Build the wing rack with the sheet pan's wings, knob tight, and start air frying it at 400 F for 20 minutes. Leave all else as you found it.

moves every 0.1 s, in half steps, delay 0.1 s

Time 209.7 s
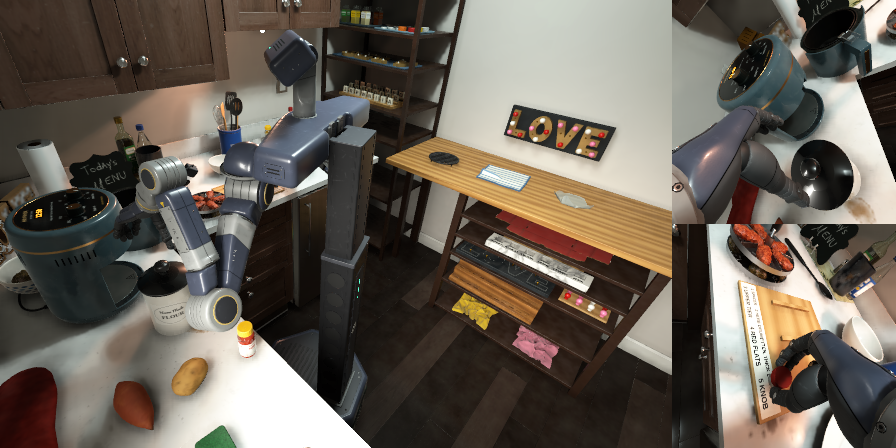C534 R434696612500600500401500486027t515525625i524567626m506568626r490540566l478539560e521665578 L395634421500600500593500464096t515512623i521394624m504394625r487393622l472396602e445648379

Rt501505498i499498499m500496498
Rt501512497i499496498m500494497r500500498l501501498
Rt502518496i499495498m500492498r500500497
Rt501514497i499495499m500494498l501501497
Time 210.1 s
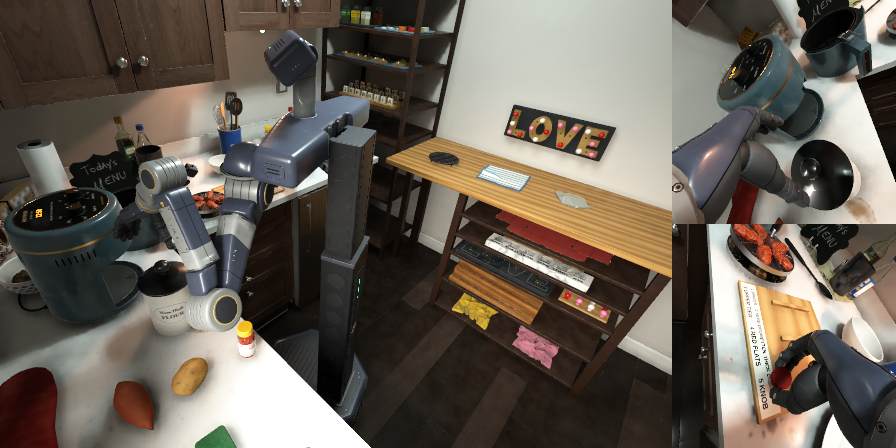C534 R434696613500600500401500486026t515526624i524566625m507566625r490540565l479539559e521665578 L395634421500600500593500464096t515512623i521394624m504394625r487393622l472396602e445648379

Rm499493498r500500497
Ri499494498r500500497l500500498
Rl500500498
Rt501513497r500500497l500500498
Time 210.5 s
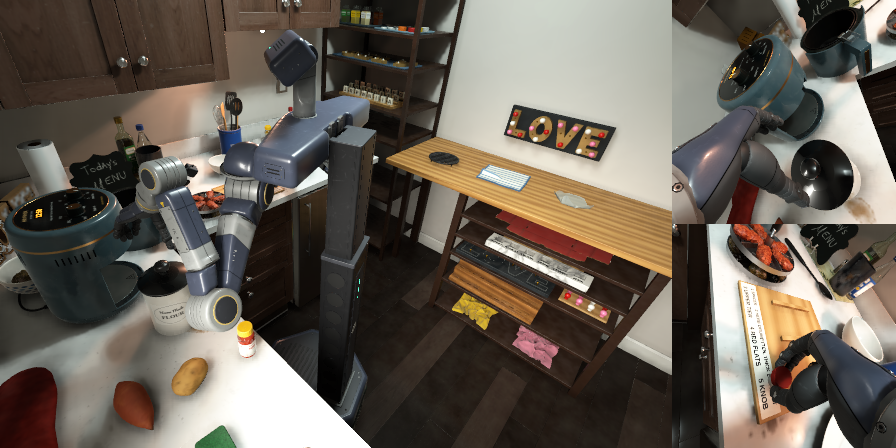C534 R434696612500600500401500486025t515526624i524566625m506567626r490540561l479540556e521665578 L395634421500600500593500464096t515512623i521394624m504394625r487393622l472396602e445648379

Rt501514497l500501498
R503490501r500501497l500501498
R503472501i499493498m500492497l500501498
R502448499500496500500t500515496r500501498l500501498e504474529
